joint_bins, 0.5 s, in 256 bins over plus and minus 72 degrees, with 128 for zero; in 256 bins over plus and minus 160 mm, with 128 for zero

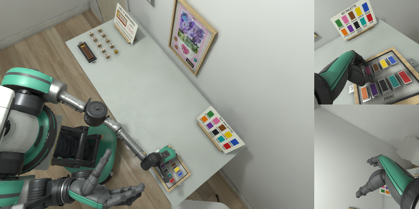R joints 60 -10 -6 127 -1 -89 101, 515 -99 559, 67 72 17, 74 -65 -13, 96, tips 15 -12 123, 21 106 124, 4 106 125, -13 107 122, -28 104 102. L joints 77 -14 -72 28 25 -70 95, 685 -39 21, 15 -17 -97, -75 -67 1, 16, tips 14 -25 124, 15 -66 125, 7 -45 65, -10 -43 57, -21 -41 52. Torso joints 268. Base. Camera 585 -81 1004, 0 35 -94, 100 8 3

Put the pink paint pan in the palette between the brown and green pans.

128 128 128 128 128 128 128 255 128 128 128 128 128 128 128 128 128 128 128 128 128 128 128 128 129 128 129 128 128 128 69 127 135 128 128 119 128 128 129 131 128 128 129 128 128 129 128 128 128 128
